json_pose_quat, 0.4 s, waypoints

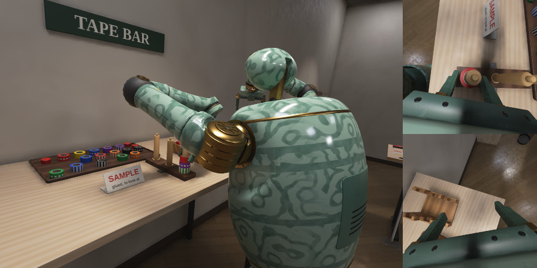R 489 -324 240, 32 -38 -87, -76 -65 0, 110. L 392 138 77, 0 50 -87, 100 -1 0, 51. Base. Camera -220 602 345, 74 -64 -22, -64 -77 8
{"right": {"position": [0.489, -0.324, 0.240], "rotation": [0.110, 0.876, -0.407, 0.235], "gripper": 0.110}, "left": {"position": [0.392, 0.138, 0.077], "rotation": [0.183, -0.685, -0.681, -0.181], "gripper": 0.051}, "base": [0.000, 0.000, 0.000]}

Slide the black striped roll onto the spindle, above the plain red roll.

{"left": {"position": [0.393, 0.134, 0.109], "rotation": [0.182, -0.685, -0.681, -0.181]}}
